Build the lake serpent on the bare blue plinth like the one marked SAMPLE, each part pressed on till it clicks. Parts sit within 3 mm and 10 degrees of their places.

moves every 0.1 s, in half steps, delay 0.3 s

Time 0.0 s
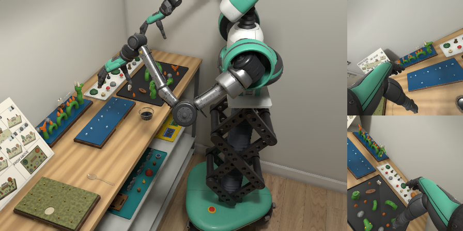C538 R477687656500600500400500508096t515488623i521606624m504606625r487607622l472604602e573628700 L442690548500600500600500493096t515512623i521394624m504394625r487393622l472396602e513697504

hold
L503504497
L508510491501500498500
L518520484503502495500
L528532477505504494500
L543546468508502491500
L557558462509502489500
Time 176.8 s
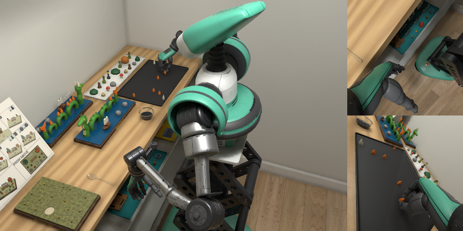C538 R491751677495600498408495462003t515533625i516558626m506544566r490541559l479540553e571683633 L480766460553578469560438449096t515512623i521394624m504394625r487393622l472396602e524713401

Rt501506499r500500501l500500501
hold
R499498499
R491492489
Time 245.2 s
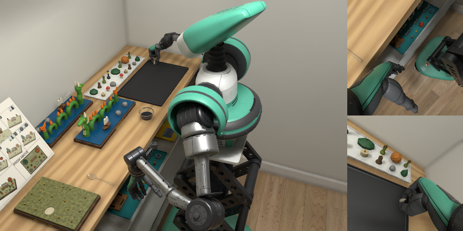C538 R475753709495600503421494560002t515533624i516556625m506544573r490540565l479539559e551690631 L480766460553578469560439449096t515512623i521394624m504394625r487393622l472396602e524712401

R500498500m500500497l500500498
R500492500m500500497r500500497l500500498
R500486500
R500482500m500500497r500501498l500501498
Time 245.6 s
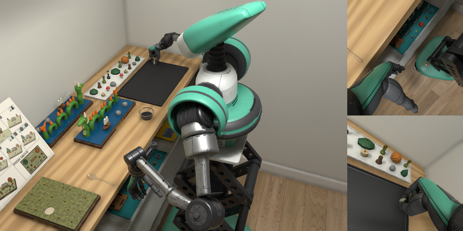C538 R475753709495600503420494560002t515533624i516556625m506544569r490540561l479539555e551691631 L480766460553578469560439449096t515512623i521394624m504394625r487393622l472396602e524712401

R500482500
R499484501
Rm500501499r499501499l500501499
R500498500
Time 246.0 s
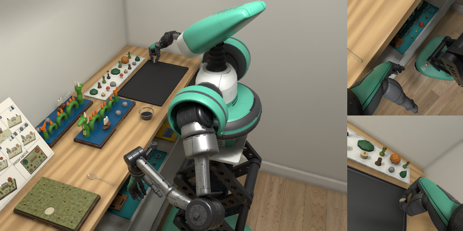C538 R475751709495600503421494560002t515533624i516556625m507544566r490541558l479540553e552690631 L480766460553578469560438449096t515512623i521394624m504394625r487393622l472396602e524712401

hold
hold
R496494490501498499500
R490488476501494499500
R481480453500488500500
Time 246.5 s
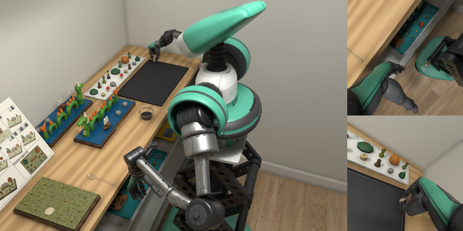C538 R475749709495600503421494560002t515533624i516556625m507545565r490542557l478541552e552689632 L480766460553578469560438449096t515512623i521394624m504394625r487393622l472396602e524712401

R471472429497482500500e535478507
R464468411499476499500
R457466398500472500500
R453468391499470501500
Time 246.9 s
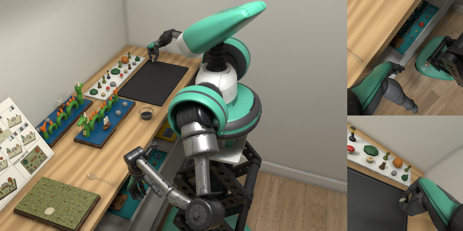C538 R472747703496600504418494557002t515533624i516556625m507545565r490542557l478541552e556688632 L480766460554578468560438449096t515512623i521394624m504394625r487393622l472396602e524712401

R453468391497470500500
R454468393497470500500
R454468393497470500500
R453468391499472499500
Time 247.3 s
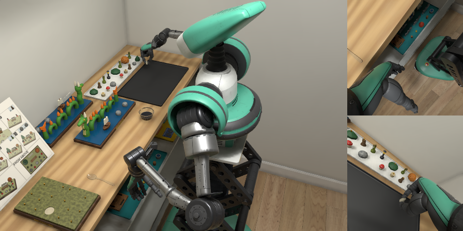C538 R463740682495600503408494539002t515533624i516556625m507545565r490542557l478541552e562683633 L480766460554578469560438449096t515512623i521394624m504394625r487393622l472396602e524713401

R453468391500472500500
R453472391499470501500e473504499
R454472393497470500500
R454472393499470499500t500505499i501496499l500500501
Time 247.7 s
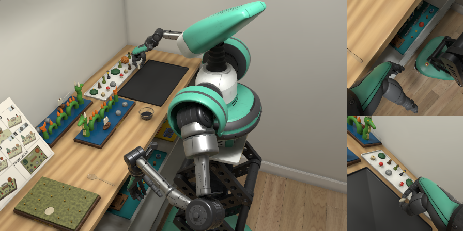C538 R453734659495600501402495519002t515533624i516556625m507545565r490542557l478541552e561684633 L480766460553578468560438449096t515512623i521394624m504394625r487393622l472396602e524713401

R454472393500472500500t500504499m500499502r500500501
R454474393499472501500r500500502l501500502
R456476391499470501500m500499502
R454478393500470500500r500500502l501499501
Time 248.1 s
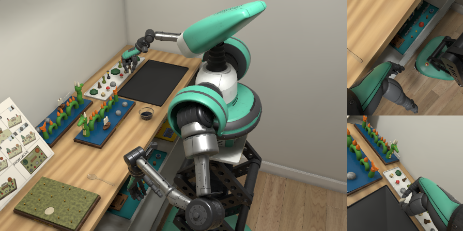C538 R443727635495600500400495496002t515533624i516556625m507545565r490542557l478541552e553686633 L480766460553578468560438449096t515512623i521394624m504394625r487393622l472396602e524712401

R453480391499472499500
R453480391497472500500e428504474
R453482391499470501500
R454482390500470500500
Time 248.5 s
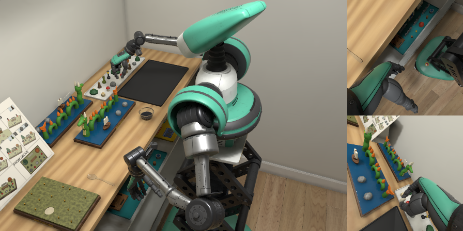C538 R433722611495600499403495474002t515533624i516557626m507544567r490541560l479541554e541689629 L480766460553578468560438449096t515512623i521394624m504394625r487393622l472396602e524712401

R454482390500472500500
R453482391499472501500
R453484391499470501500
R454486390500470500500
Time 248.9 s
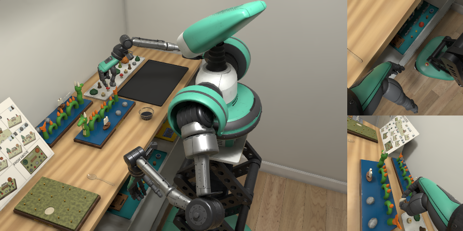C538 R423718587496600497411496454002t515533624i516557626m507544567r490541560l479540554e524690622 L480766460553578468560438449096t515512623i521394624m504394625r487393622l472396602e524712401

R454486390501472501500
R456488394500472503500t501505499i500495498e433476425
R458492400499474501500t501506499i500494498r500500499
R466500418499480501500t501507498i501493498m500501499l500501499
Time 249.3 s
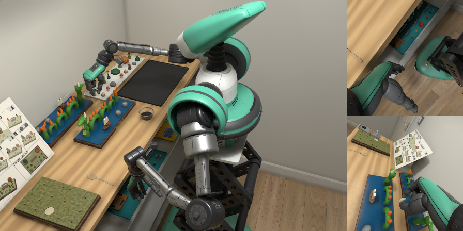C538 R412715563498600496424496435002t515533624i516557626m507544567r490541560l479540554e507689609 L480766460553578468560438449096t515512623i521394624m504394625r487393622l472396602e524712401

R474510441499484501500r500501498
R486516469t501507498m500501498r500501498l500501499
R494514489500498503500l500500499
R499508499t501506499i501494498
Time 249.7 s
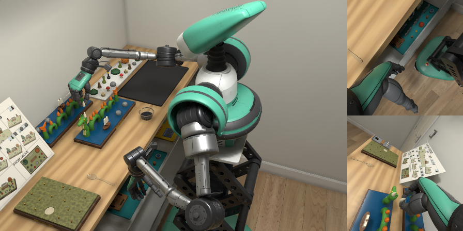C538 R403714542498600496438496422002t515534624i516556626m507544567r490541560l479540554e494684592 L480766460553578468560438449096t515512623i521394624m504394625r487393622l472396602e524712401

R500502500500500500500t501504499i501496498m500499501
Rm500499502r500500501l501500501
Ri500496499r500499502
R500500500l501500502
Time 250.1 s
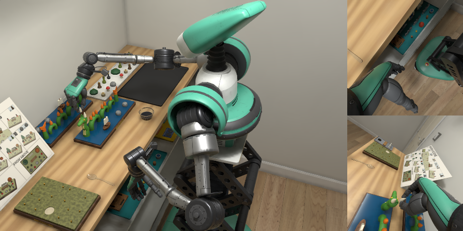C538 R401716537497600496441495419002t515534624i516556626m507545565r490542558l478541553e492685587 L480766460553578468560438449096t515512623i521394624m504394625r487393622l472396602e524712401

R500506500504500501500
R501512499507500501500
R501518499
R501522499503500500500
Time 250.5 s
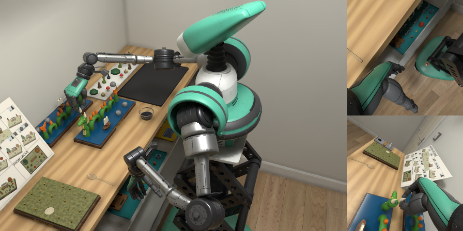C538 R401717537498600496441495419002t515534624i516557626m507544567r490541560l479541554e492684587 L480766460554578469560438449096t515512623i521394624m504394625r487393622l472396602e524712401

R501520501
R501518501
R500514500
R500510500
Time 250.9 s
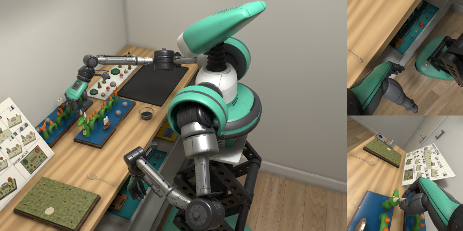C538 R401720537497600500441498419002t516534624i516557626m507544567r490541560l479541555e492686587 L480766460554578469560438449096t515512623i521394624m504394625r487393622l472396602e524712401

R500508500
hold
R500506500t500505499i501494498m500500501
R500504500t500506499m499500500l500500499
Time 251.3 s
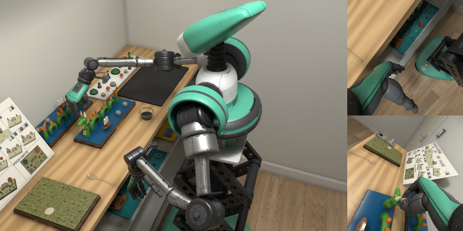C538 R401723537497600500441498419002t515534624i516557626m507544567r490541560l479541555e492687587 L480766460553578469560439449096t515512623i521394624m504394625r487393622l472396602e524712401

R500496500t500507498i501493498m500500499r500501499
R500490500m500500498r500501498l500500498
R500488500
hold
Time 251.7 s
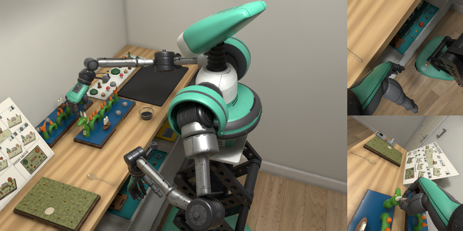C538 R401723537497600500441498419002t515534624i516556625m506544567r490541560l479541554e492687587 L480766460553578469560439449096t515512623i521394624m504394625r487393622l472396602e524712401

Rm500501499r500500499
hold
hold
hold
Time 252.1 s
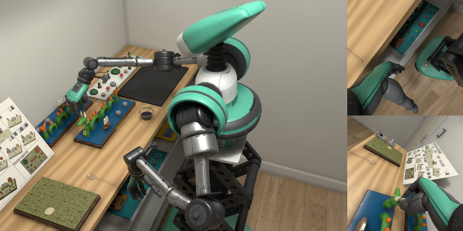C538 R401722537497600500441499419002t515534624i516556626m506544566r490542558l478541553e492687587 L480766460554578469560438449096t515512623i521394624m504394625r487393622l472396602e524712401

Rt500505499i501494498
R501500499t500502500i500498500
Rt500499500i500501500
R503502500t500499500i500502500
Rt501498500i500502500
Rt501498500i500503500
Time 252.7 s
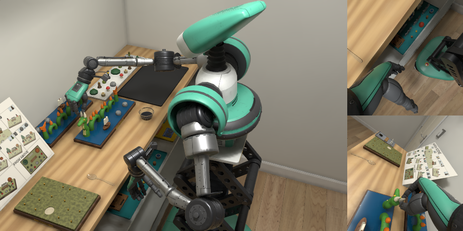C538 R401722537497600500441498419003t515533625i516557626m507545565r490542558l478541552e492686587 L480766460554578469560438449096t515512623i521394624m504394625r487393622l472396602e524712401

R500500500t500497500i499503500
R500494500t499499500i499504500m500499503r500500502l500500502
R501486501t500501500m500498504r500499504l501498503
R509474508m500500503l500499505
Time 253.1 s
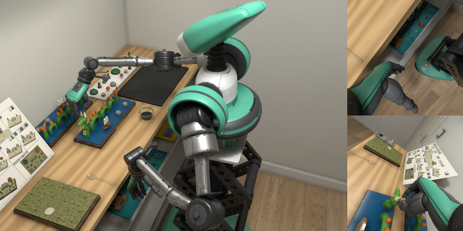C538 R401722537497600500441498419006t516531625i516559626m507545565r490542558l478541552e492687587 L480766460554578469560438449096t515512623i521394624m504394625r487393622l472396602e524712401

R521460521t500501500m500500502l500499504
R541452538t500496500i500504500m500500502r500500502l500500503e523492556
R563454559t500490500i500510499m500500502r500500502e539498578
R578462572t500486500i500514500m500500502r500500502l501500502e554506585
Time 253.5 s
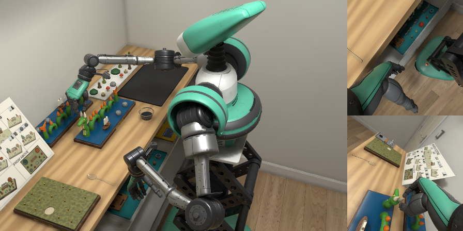C538 R403718538497600500441498419007t515531625i515563626m507544569r490541561l478539557e493686588 L480766460554578469560438449096t515512623i521394624m504394625r487393622l472396602e524712401

R588468579500498497500t500488500i500513500m500500502r500500502e566508584
R587476577i500507500m500500503r500500502
R580484573
R564488558500500497500r500499501
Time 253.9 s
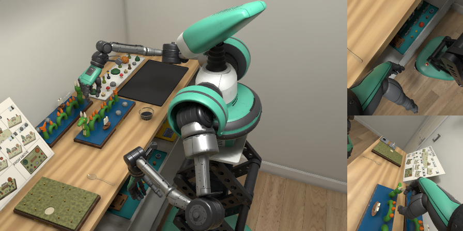C538 R417709551496600500441498419025t515520625i515575626m507544571r490541564l479539559e501686603 L480766460554578469560438449096t515512623i521394624m504394625r487393622l472396602e524712401

R545494539t500499500
R526498522
hold
hold
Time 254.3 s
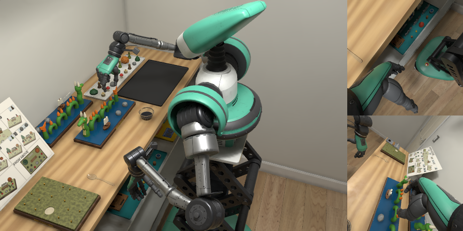C538 R431705564497600500441498419032t515515625i515579626m507544574r490541566l479539560e516687618 L480766460554578469560439449096t515512623i521394624m504394625r487393622l472396602e524712401

hold
hold
hold
hold
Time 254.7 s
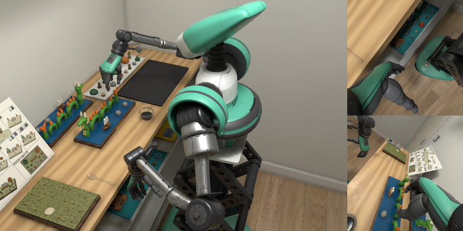C538 R435705567498600500442499419032t515514625i515579626m507544574r490540566l479539560e519688620 L480766460554578469560438449096t515512623i521394624m504394625r487393622l472396602e524712401

hold
hold
hold
hold
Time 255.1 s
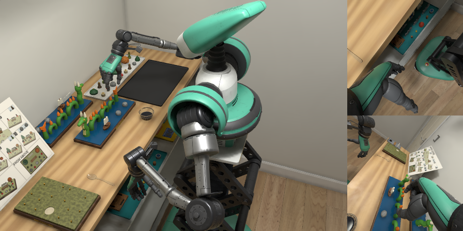C538 R435705567498600500442499419032t515514625i515579626m507544574r490540566l479539560e519688620 L480766460553578469560438449096t515512623i521394624m504394625r487393622l472396602e524712401

hold
hold
hold
hold
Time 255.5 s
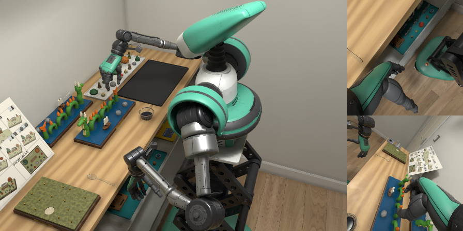C538 R435705567498600500442499419032t515514625i515579626m507544574r490540566l479539560e519688620 L480766460553578469560438449096t515512623i521394624m504394625r487393622l472396602e524712401

done
